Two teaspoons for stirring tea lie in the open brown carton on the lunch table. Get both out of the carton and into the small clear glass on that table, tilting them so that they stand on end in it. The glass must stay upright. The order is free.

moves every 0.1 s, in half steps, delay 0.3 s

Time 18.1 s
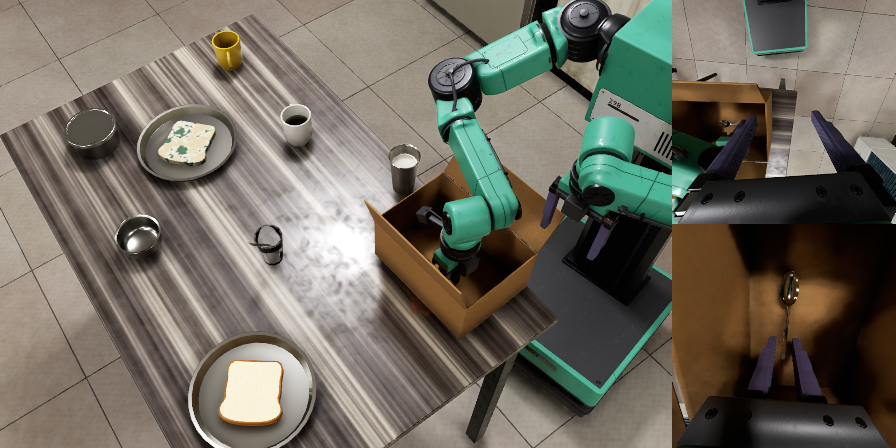C556 R538791412496600503580501561022e544730485 L584741405500600500571500430080e648691374

hold
R502500500500500500478
hold
hold
hold
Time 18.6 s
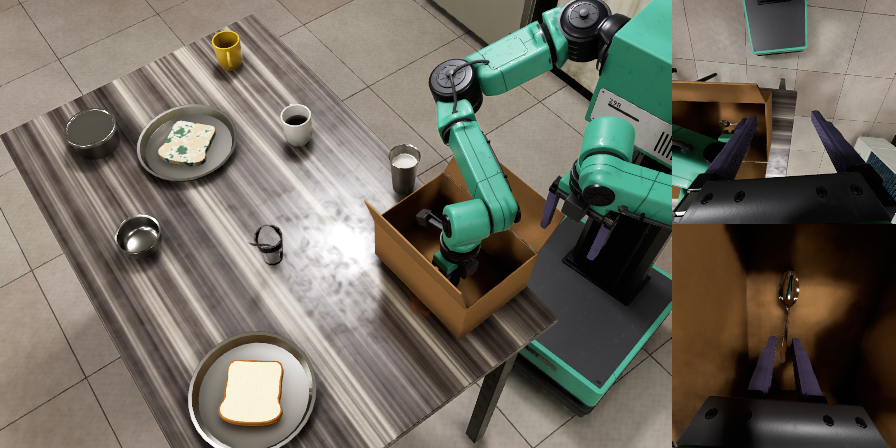C556 R538793412496600503580501561022e545730485 L584741405500600500571500430080e648691374

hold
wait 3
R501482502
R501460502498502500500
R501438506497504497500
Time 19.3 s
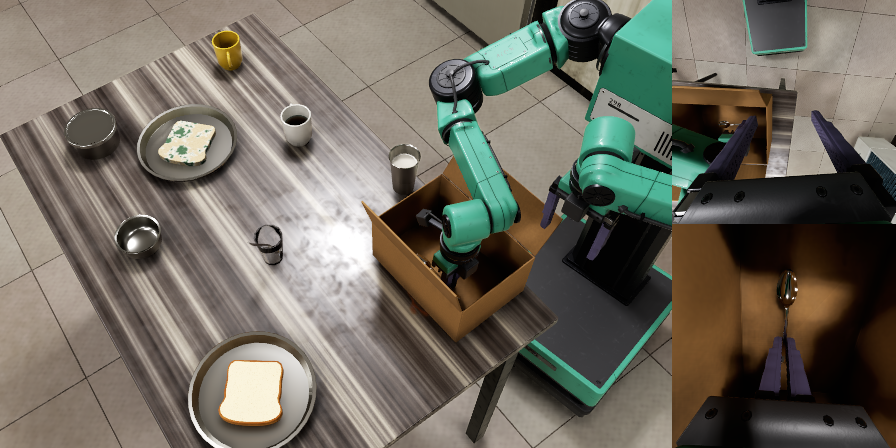C556 R538793412497600503580501561006e545730485 L584741405500600500571500430080e648691374

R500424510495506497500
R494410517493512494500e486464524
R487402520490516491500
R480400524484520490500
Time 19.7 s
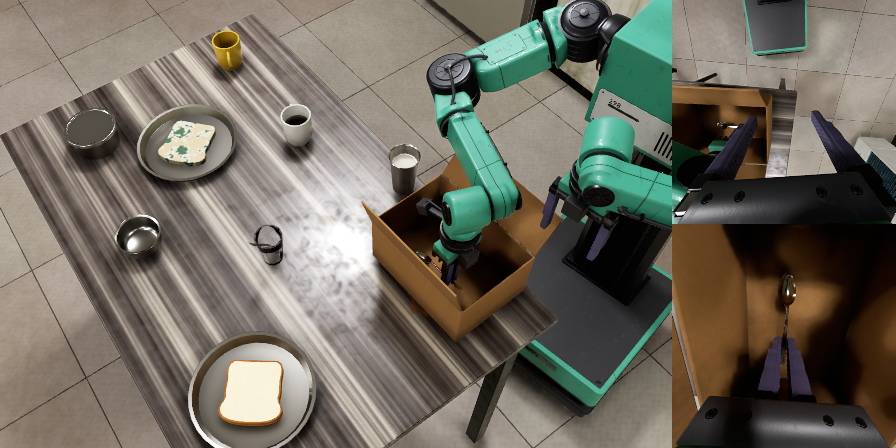C556 R538783413498600501581501559008e543728486 L584741405500600500571500430080e648691374

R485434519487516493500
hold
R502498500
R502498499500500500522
